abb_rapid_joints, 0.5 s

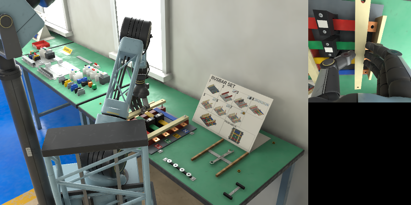R joints 30 39 20 99 -14 42 -39, 737 -179 105, 6 4 -100, 83 56 7, 24, tips 0 -24 175, 30 24 177, 0 24 177, -30 24 178. Torso joints 480. Base. Camera -883 -93 1066, 86 -9 -49, -13 -99 -4
MoveAbsJ [30.3,39.4,19.6,98.8,-13.7,41.7,-39.0], vmax, fine, tool0;
g_MoveTo 24.2;
Set_thumb [0.0,-23.8,174.8];
Set_index [30.3,23.6,177.1];
Set_middle [0.0,23.7,177.2];
Set_ring [-30.3,23.7,177.6];
Set_torso [480.1];
Set_base [0.0,0.0,0.0];

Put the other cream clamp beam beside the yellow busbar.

MoveAbsJ [29.3,39.2,18.8,98.9,-14.0,40.8,-37.3], vmax, fine, tool0;
g_MoveTo 9.5;
Set_thumb [0.0,-2.6,166.0];
Set_index [30.3,12.6,173.8];
Set_middle [0.0,12.7,173.9];
Set_ring [-30.3,11.0,173.5];
